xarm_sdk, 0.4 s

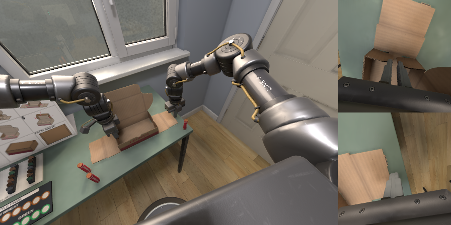R 582 -220 812, 1 -3 -100, 21 -98 4, 0. L 517 121 864, 1 -1 -100, 97 24 1, 13. Base. Camera 122 -27 1386, 64 -21 -74, -32 -95 0
right.set_servo_cartesian([581.6, -219.6, 812.4, 178.0, -0.3, 12.3])
right.set_gripper_position(0)
left.set_servo_cartesian([517.4, 120.9, 863.9, 179.4, 0.6, 103.8])
left.set_gripper_position(100)
base.move(0.0, 0.0, 0.0)

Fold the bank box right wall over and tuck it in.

right.set_servo_cartesian([582.7, -214.1, 814.2, 178.2, -0.1, 12.2])
left.set_servo_cartesian([516.5, 124.3, 850.8, 180.0, 0.2, 103.9])
left.set_gripper_position(119)
